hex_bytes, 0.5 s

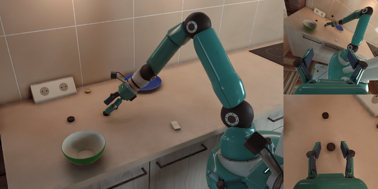R -144 647 991, -75 64 -13, -17 0 99, 60. L 176 382 404, -36 34 87, 77 -41 49, 96. Camera 688, 0 51 86, 100 0 0

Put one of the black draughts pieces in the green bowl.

7697FE8CA8028167FCC80800800800800800800000
